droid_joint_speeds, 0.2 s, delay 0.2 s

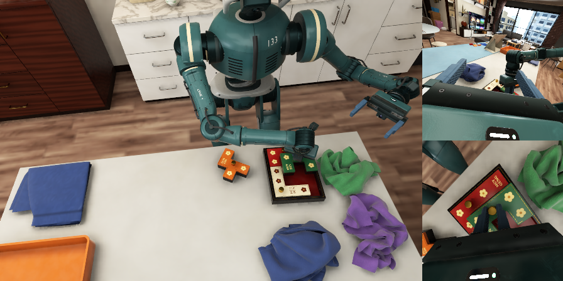R joints 63 -8 -79 71 -101 89 -76, 354 156 856, -30 17 -94, 48 88 0, 18. L joints -13 44 36 113 -57 69 -58, 398 332 1079, 56 -83 -7, -83 -56 -2, 110. Torso joints 400. Base. Camera 905 -179 1785, -58 0 -81, 9 99 -6

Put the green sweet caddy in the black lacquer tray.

[-0.03, 0.00, -0.03, -0.03, -0.02, -0.04, -0.03, 0.92, 0.00, 0.00, 0.00, 0.00, 0.00, 0.00, 0.00, 0.00, 0.000, 0.000, 0.000, 0.00]
